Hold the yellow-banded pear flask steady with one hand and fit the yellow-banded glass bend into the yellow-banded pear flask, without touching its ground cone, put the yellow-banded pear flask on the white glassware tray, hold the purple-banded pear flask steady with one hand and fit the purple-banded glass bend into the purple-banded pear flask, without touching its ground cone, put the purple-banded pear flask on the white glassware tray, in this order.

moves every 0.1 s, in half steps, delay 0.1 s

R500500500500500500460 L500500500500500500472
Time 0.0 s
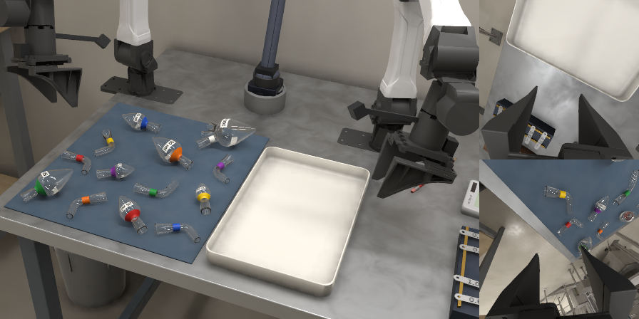C535 R417657515501590457575471441075 L566660456471593479507524597073

R506502499497488503460 L485502500498510495500
R515506500495472509465 L459506501494524487500
R525510502493454514500 L425510505492542482500
R537516505493440518500 L391512511491558480500
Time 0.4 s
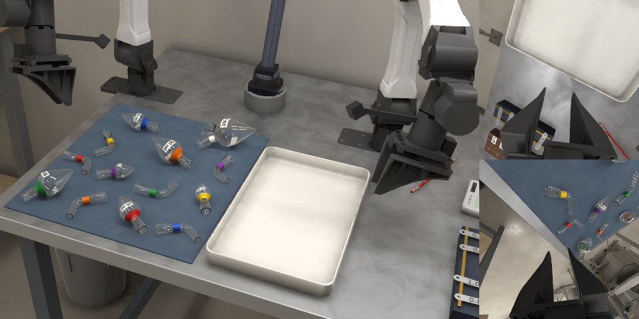C535 R418657515502590457578472445031 L562660458471594481513524596047

R546520506492430521500 L371514516492568477500
R548520505491424524500 L363516522492572477500
R548520505491422524500 L359518528494576476500
R546522506491422524500 L360520534494576476500
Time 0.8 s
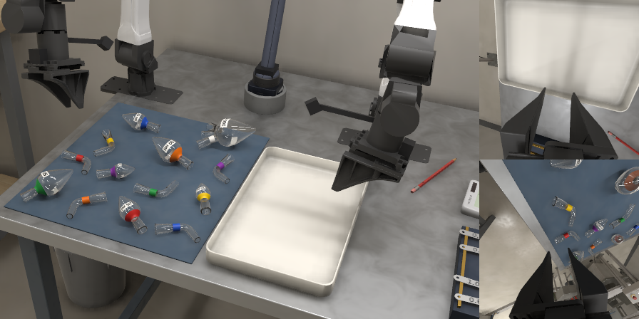C535 R424660517507590458593479469031 L544662462474596488544523587047

R544522506491422524500 L361520536494578476500
R544522506488422523500 L364522539494578476500
R544522506488422523500 L367520542494578476500
R546522506488420523500 L370520543494578476500
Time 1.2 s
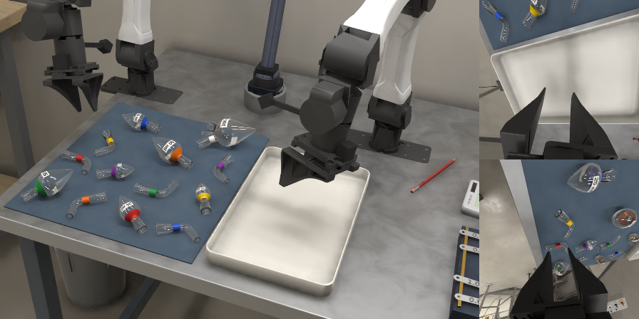C535 R430664519512591459599487499031 L523665467478597494573520566047

R548522505487422521500 L373518544493578479500
R546520506487426521500 L371516544493576479500
R543520507488436518500 L376514540493568484500
R534516507489448516500 L386514533492558486500
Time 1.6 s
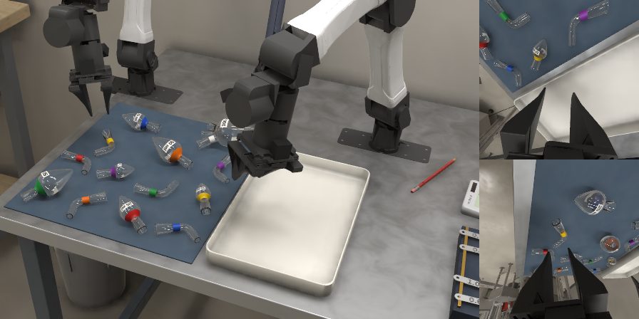C535 R437667521517591462594496533031 L501666472483598496592517534047

R524512505492460512500 L413512526493544490500
R513508501 L450512516
hold
L500508504
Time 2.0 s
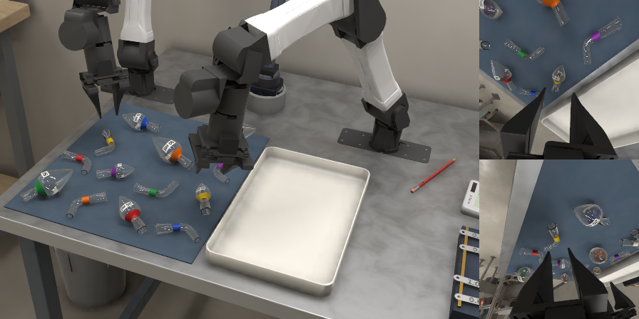C535 R439668521519591462590499544031 L492667475483599496596517521047

hold
hold
R501506497 L499512498
R501524487491496500500 L488532503503504503500
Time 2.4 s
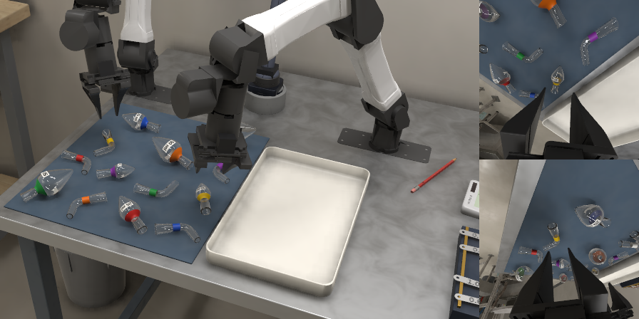C535 R439668521519591462589500545031 L493667475485599497597516520047

R500546476486494498500 L476558506508506508500
R500566471484494498500 L475582509510506509500
R502578471 L480602513512506508500
R507574471488496497500 L485602515512506503500
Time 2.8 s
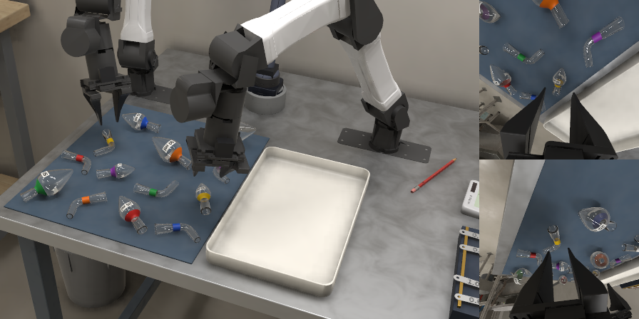C535 R439674520519590460589501546031 L491672476483598499597517519047

R508562474489498496500 L488588512510504502500
R505546482493500499500 L490566507
R501534488496500500500 L491550504503502503500
R501524493498502501500 L494540505
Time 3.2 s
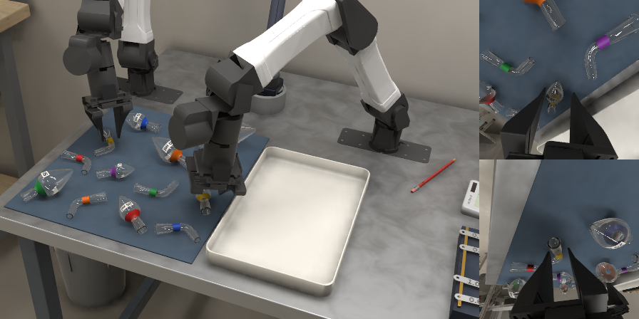C535 R440681519520589459589502546031 L490681477482598502597517519047

L496534506504502500500
R502516499
hold
hold
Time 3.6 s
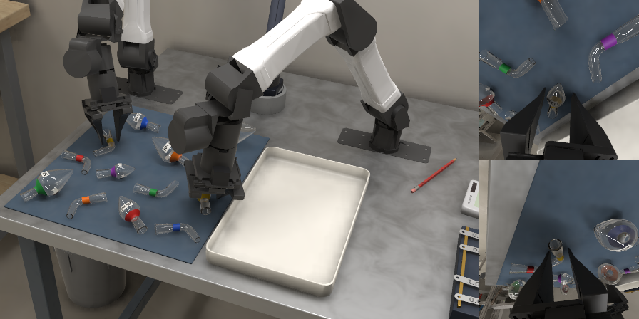C535 R439682518520589458589502546031 L490682476482598501597517519047

R502514499500500500469 L501522508505502498460
L501522508505502498460
R503514503 L499522507505502498460
L501522508505502498472
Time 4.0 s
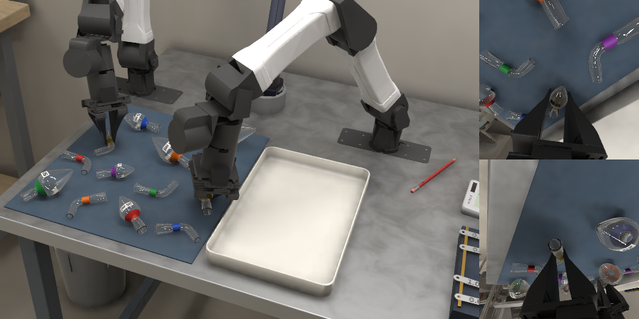C535 R439682518519588457589503545014 L490682476483598502597517518028

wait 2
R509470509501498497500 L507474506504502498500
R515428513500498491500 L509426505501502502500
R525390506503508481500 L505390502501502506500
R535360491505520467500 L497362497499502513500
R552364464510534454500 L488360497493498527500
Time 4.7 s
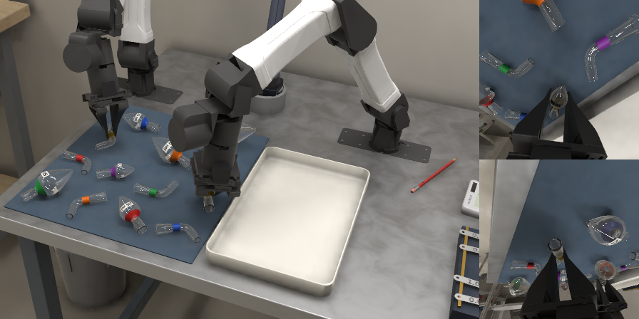C535 R440670516522587456590500543014 L490675476481598502597518519028

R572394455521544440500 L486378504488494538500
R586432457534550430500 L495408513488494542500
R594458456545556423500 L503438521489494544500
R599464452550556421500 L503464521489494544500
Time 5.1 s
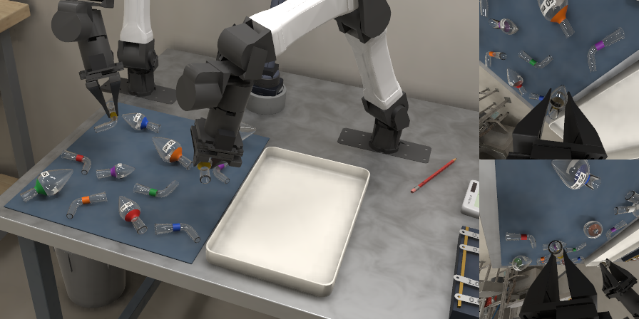C535 R448660509534584458593475525014 L491663479467594497593533519028

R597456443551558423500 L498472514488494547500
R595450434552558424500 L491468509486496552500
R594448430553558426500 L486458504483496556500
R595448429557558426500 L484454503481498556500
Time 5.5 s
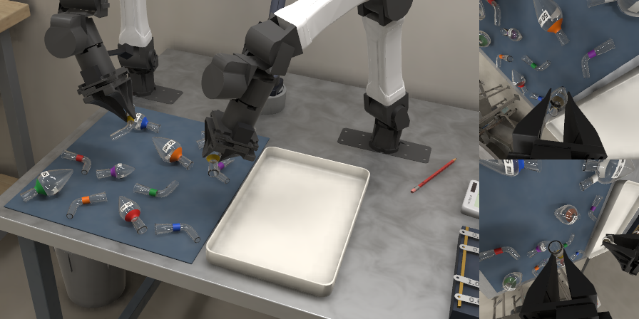C535 R458656499549579464585447497014 L493662482454588493586547519028

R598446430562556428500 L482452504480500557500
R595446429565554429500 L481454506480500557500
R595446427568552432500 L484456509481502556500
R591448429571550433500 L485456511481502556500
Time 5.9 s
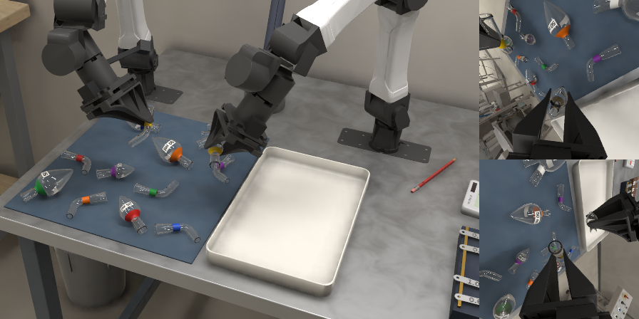C535 R468651489561573469564431466014 L493660485438577487576563515028

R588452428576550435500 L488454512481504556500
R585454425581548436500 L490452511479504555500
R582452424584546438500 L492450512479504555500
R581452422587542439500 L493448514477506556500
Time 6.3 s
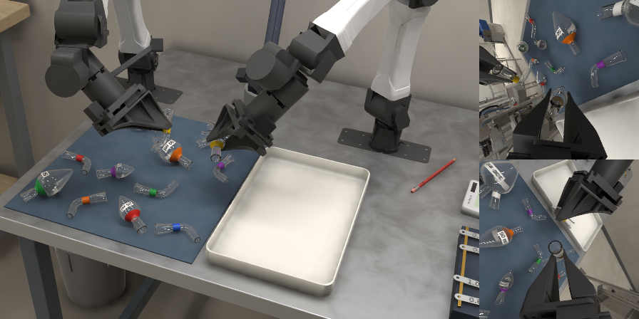C535 R477647480571566475542432440014 L494658487426566484565575510028

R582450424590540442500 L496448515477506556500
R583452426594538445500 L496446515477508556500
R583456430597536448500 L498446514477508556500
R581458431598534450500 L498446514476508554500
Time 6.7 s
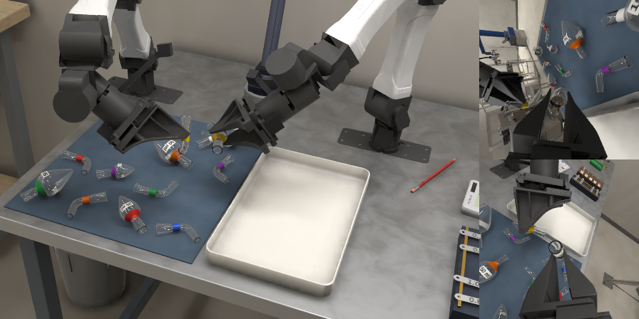C535 R488642468582555484516452413014 L495656490414548482549587502028

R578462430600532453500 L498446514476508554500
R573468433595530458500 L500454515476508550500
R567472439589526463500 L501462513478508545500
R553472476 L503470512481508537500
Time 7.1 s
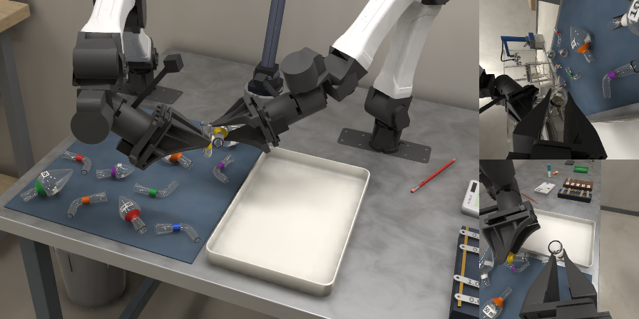C535 R496638460588547491501479402014 L495655492408534481536593495028

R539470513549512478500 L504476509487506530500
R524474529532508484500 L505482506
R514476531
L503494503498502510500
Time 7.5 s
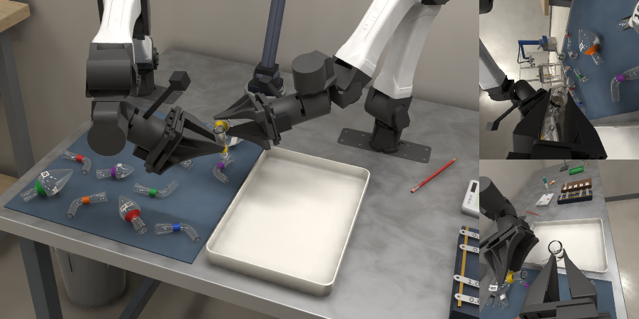C535 R500640462590544497494504400014 L496652494405523482526596488028

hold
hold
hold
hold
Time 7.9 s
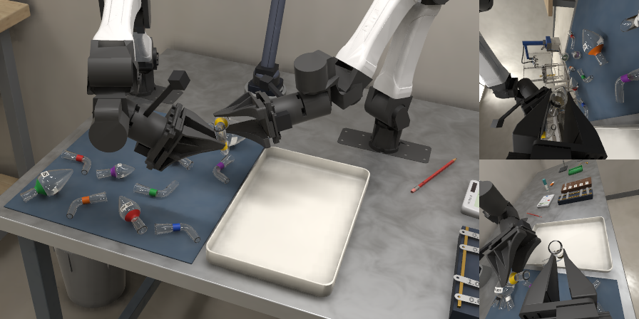C535 R500638462590543495494502400014 L496651494404521481524596487028

hold
R504480514500496496500 L506502499505502502500
R502486519504496498500 L509496496508502503500
R501488522505496498500 L514494492511500504500
R502488523508496499500 L514494487511500504500
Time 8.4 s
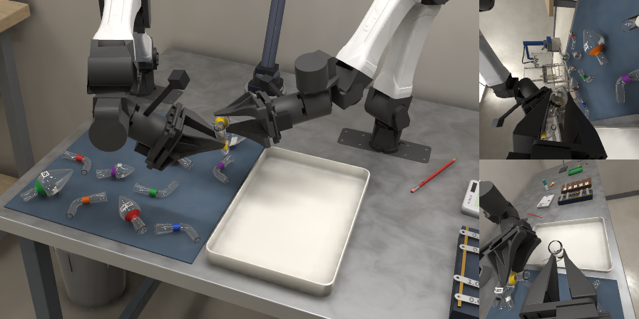C535 R500638462590543496494503400014 L496651493404521482523597488028

R503488523 L514494487511500504500
R503488523505496498500 L514496487511500504500
R504488520 L514496487
R504488520504496498500 L512496488508498503500
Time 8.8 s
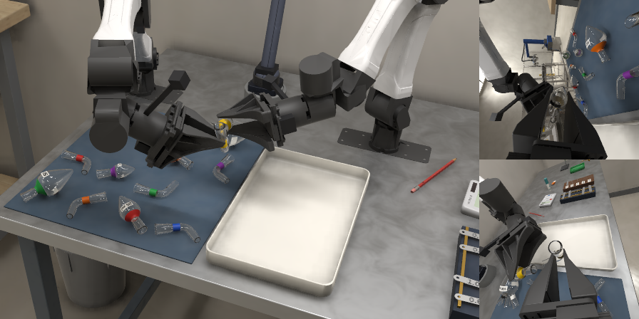C535 R500638464590543498495506400014 L498650491404520481522597492028

hold
hold
R504486514501498497500
hold
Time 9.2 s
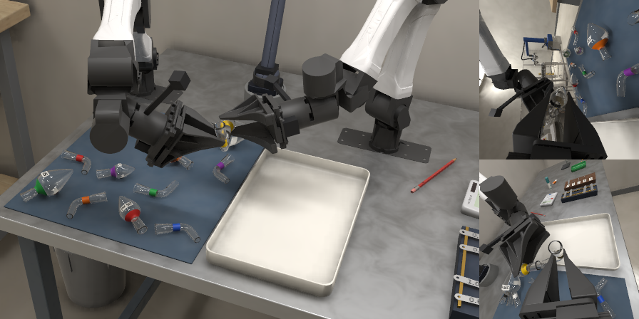C535 R500639464590543499495507400014 L498650490404520481522597494028

hold
R502488510495496498500 L501502493496494500500
R502488510488494499500 L497502484490488498500
R502488510484492498500 L497506477487484495500
R502488510482492499500 L497506473484480494500
R501486506478492499500 L496506476484482494500
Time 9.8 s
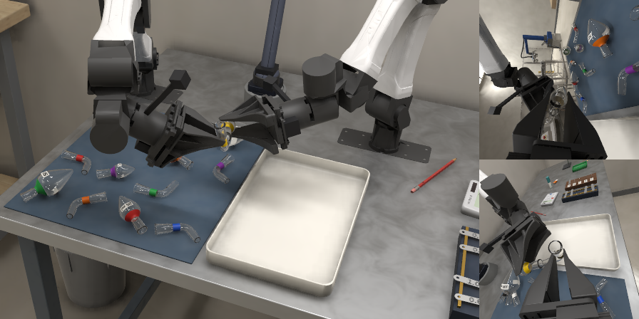C535 R500639465590543499497504400014 L498651488405521476523597492028

R502484505478492499500 L492506486484486494500
R502480510479496498500
R503478521486498498500
R504482533492500497500
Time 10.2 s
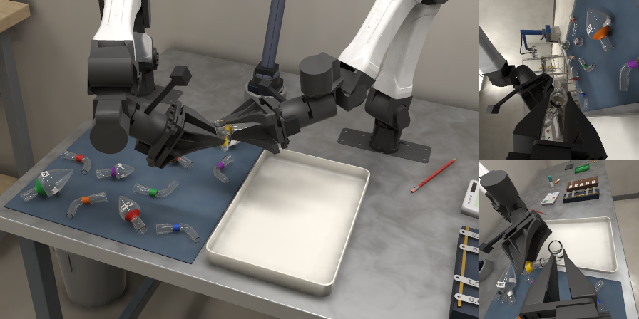C535 R500639465590543498499498400014 L497651487407522472526596489028

R505482546496500495500
R505482541500500496500
hold
R508484523
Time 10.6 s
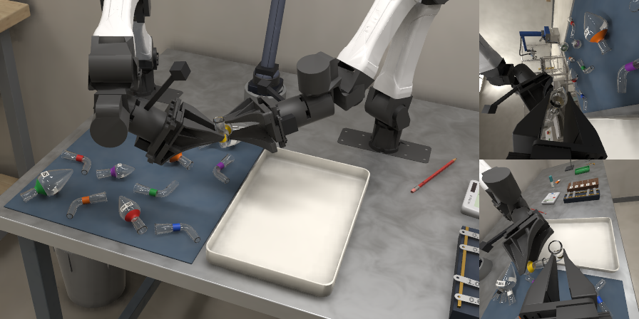C535 R499639470590543497498498400014 L497652488407522472526596488028

hold
R505478511
hold
R506484513499498498500 L503488481495492502500
R515516533517494503500 L508456439485474511500
R523552557536490508500 L515420391476454520500
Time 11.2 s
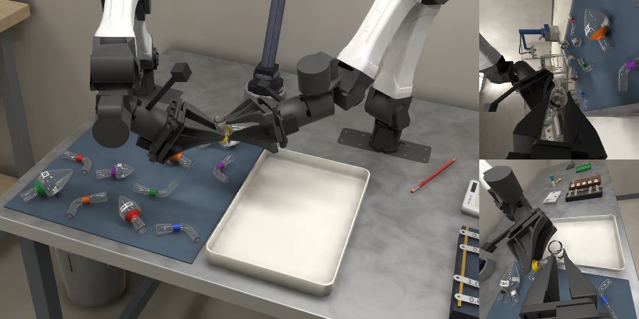C535 R500640470590543498498499400014 L497652487407523471527596489028

R530568581551486512500 L528390352468436525500
R530576603564482515500 L539364318460418533500
R536582624576478519500 L556336282453400541500
R539584642586476521500 L573310251446384546500
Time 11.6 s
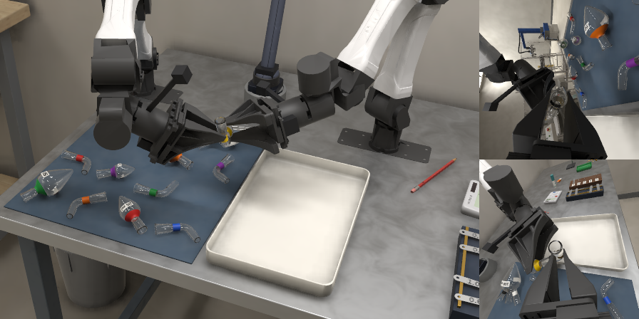C535 R501641471591542500499503400014 L497652486408523469528595489028

R539584647587474523500 L575304246445380549500
L576302247
L574300248
R536574635578476522500 L570302254446386550500
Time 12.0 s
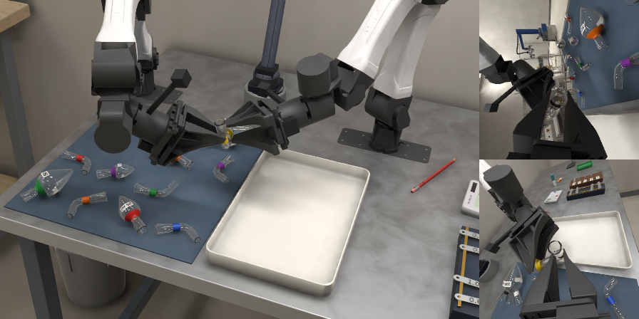C535 R500642472591542501498505400014 L498653486408525470529595488028

R530564611564480520500 L551326289451404543500
R525556585549484517500 L530356331460424538500
R518544560534488513500 L515386375467446530500
R511534539520492511500 L502414416477464523500
R504518520508496508500 L495436450484478518500
R500500504496498506500 L489458481490492513500
R491478489486500502500 L491480510499504507500
R485458476476502500500 L492498536505512502500
R486454473475504498500 L494502540507514501500
R487456475
R491460480479502496500 L498508534
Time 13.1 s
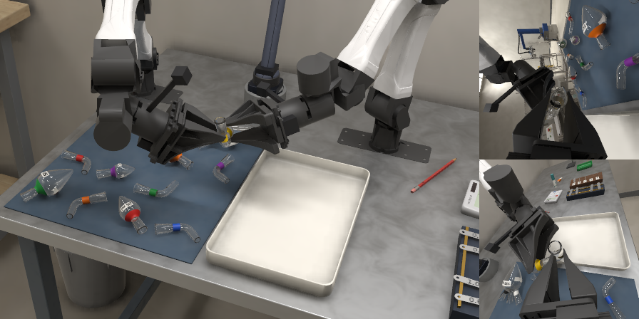C535 R499641471590543499498502400014 L497653488407523471528595487028

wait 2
R492476492489502496500 L496498515504506500500
R491488500497502497526 L494488501503502501500
R492492501498502496500 L495486498501502502500
R493492503 L494486496
hold
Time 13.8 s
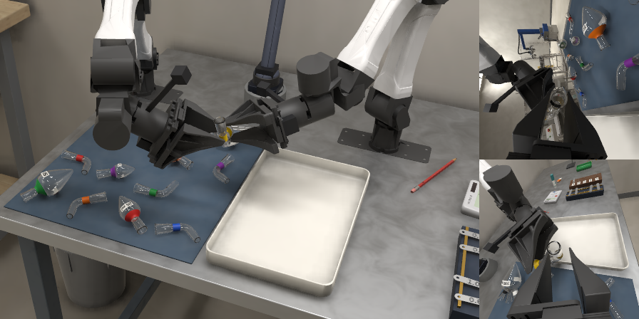C535 R499641470590543498497501400040 L497653488407524472528595488028

R494490505
R478482505498498496500
R459478505497496497500 L493484499
R435482511485490507500 L495492498500502500500
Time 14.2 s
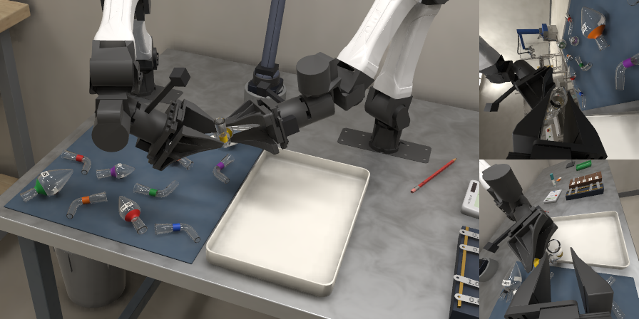C535 R498641471590543499497502400040 L497653488407524471528595488028

R417488515470484516507 L497498497500502496500
R423502530449474523500 L503498488494498492500
R440518551434464529500 L509494476488494488500
R466532566425454533500 L514492467484492483500
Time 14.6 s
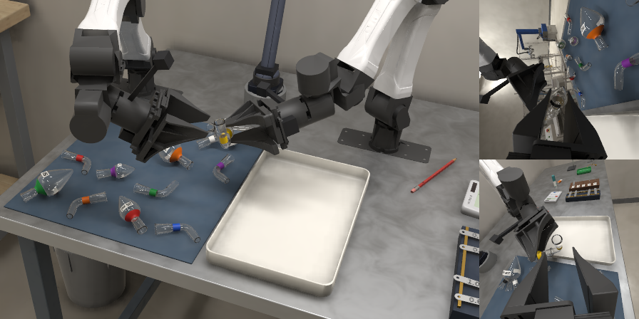C535 R489637471589545496501489401047 L497654487408526471530595489028

R483536571419446534500 L521490460479490478500
R488534571414442534500 L527490453480488474500
R484532568412440533500 L534498450481490467500
R480532559409438532500 L540508452483490462500
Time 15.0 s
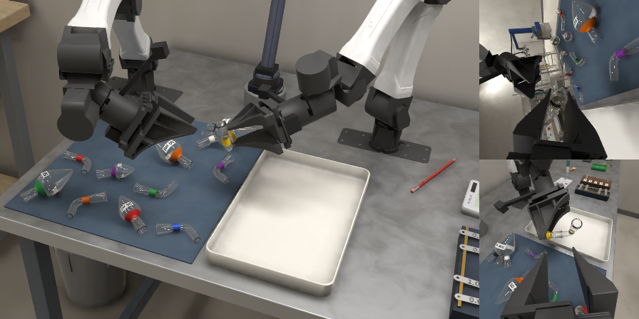C535 R486642479584554498522463410047 L499654484411531467538591484028

R474538551409436532500 L545516454485492456500
R469544542412434533500 L549526457490494452500
R464548538414432532500 L550534460492496449500
R460550538414430534500 L553534461494498448500
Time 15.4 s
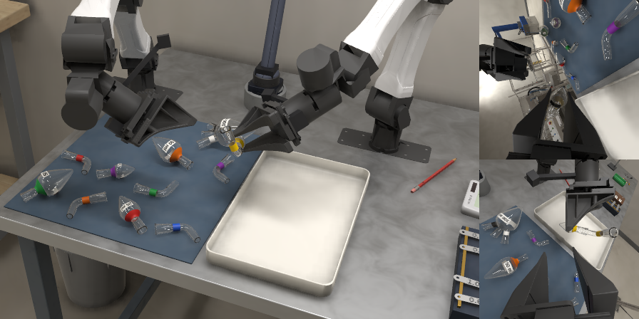C535 R483646485578562498546440434047 L504656479418543462552583481028

R458548538416430533500 L555532462494500448500
R455546537418428532500 L556532464494502448500
R453542532419426534500 L557532466495502445500
R449538523421424533500 L557532466495504445500
